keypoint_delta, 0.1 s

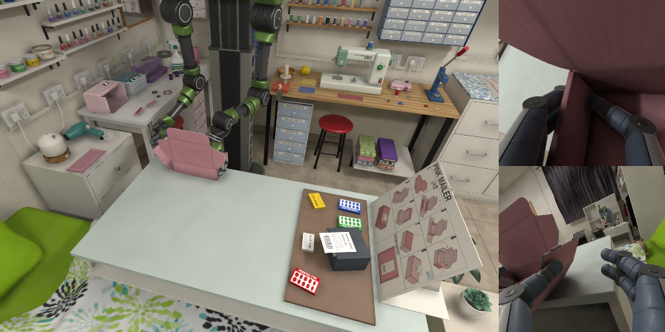R -420 786 1138, -3 -16 -99, -96 29 -1, 50, tips 0 -34 146, 12 33 147, -12 33 147. L -123 818 956, 21 65 -73, -87 46 15, 4, tips 0 15 142, 12 -8 147, -12 -5 143. Base. Camera 1156, 1 63 78, 100 -2 0

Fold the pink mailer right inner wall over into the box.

R505471485532520504524522491t500500500i500500500m500500500 L499502501506498498498502499t500491498i500535473m500513491 B500500500
